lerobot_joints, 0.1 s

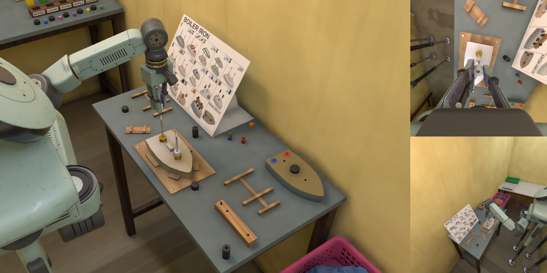R joints -87 111 67 98 65 109 62, 603 252 196, 0 1 -100, 99 16 0, 18. Torso joints 604. Base. Camera 122 -726 1023, 41 62 -67, 83 -55 0
{"j1.pos": -87.3, "j2.pos": 111.0, "j3.pos": 66.9, "j4.pos": 97.6, "j5.pos": 65.2, "j6.pos": 108.6, "j7.pos": 62.2, "grip.pos": 15, "t1.pos": 603.7, "forward.pos": 0.0, "left.pos": 0.0, "turn_left.pos": 0.0}

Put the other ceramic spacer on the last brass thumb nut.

{"j1.pos": -87.3, "j2.pos": 110.7, "j3.pos": 67.2, "j4.pos": 98.1, "j5.pos": 65.5, "j6.pos": 108.3, "j7.pos": 62.1, "grip.pos": 13, "t1.pos": 603.6, "forward.pos": -0.1, "left.pos": -0.1, "turn_left.pos": 0.0}
